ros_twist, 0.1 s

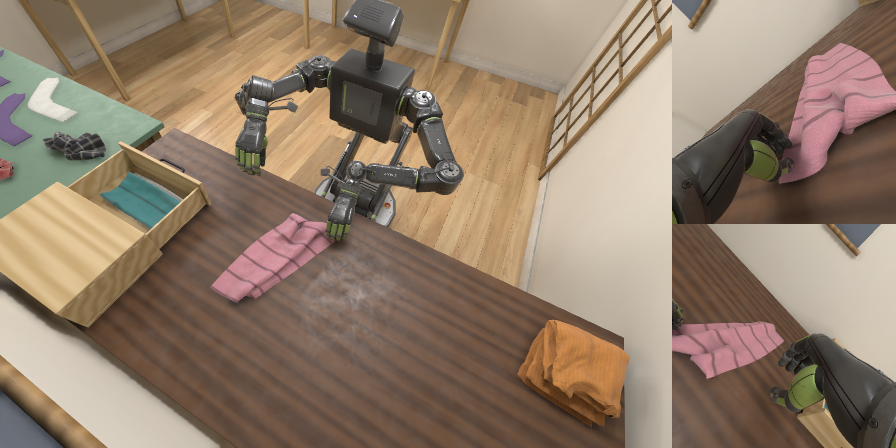R 589 -111 204, 16 6 -99, 94 31 17, 34, tips 15 22 124, 21 71 125, 4 71 125, -12 72 122, -28 74 109. L 578 152 20, 31 4 -95, -94 -14 -31, 14, tips 11 -32 125, 21 -60 126, 4 -61 125, -12 -61 122, -28 -63 110. Base. Camera 1071 392 886, -51 -24 -83, -49 87 5

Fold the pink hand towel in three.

right_twist: {linear: {x: -0.003, y: 0.006, z: 0.003}, angular: {x: 0.00, y: 0.00, z: 0.00}}
right_gripper: {position: 0.034}
right_thumb: {thumb_x: 0.000, thumb_y: 0.000, thumb_z: 0.000}
right_index: {index_x: 0.000, index_y: 0.000, index_z: 0.000}
right_middle: {middle_x: 0.000, middle_y: 0.000, middle_z: 0.000}
right_ring: {ring_x: 0.000, ring_y: 0.000, ring_z: 0.000}
right_little: {little_x: 0.000, little_y: 0.000, little_z: 0.000}
left_twist: {linear: {x: -0.003, y: 0.005, z: 0.001}, angular: {x: 0.00, y: 0.00, z: 0.00}}
left_gripper: {position: 0.021}
left_thumb: {thumb_x: 0.000, thumb_y: 0.000, thumb_z: 0.000}
left_index: {index_x: 0.000, index_y: 0.000, index_z: 0.000}
left_middle: {middle_x: 0.000, middle_y: 0.000, middle_z: 0.000}
left_ring: {ring_x: 0.000, ring_y: 0.000, ring_z: 0.000}
left_little: {little_x: 0.000, little_y: 0.000, little_z: 0.000}
cmd_vel: {linear: {x: 0.000, y: 0.000}, angular: {z: 0.00}}
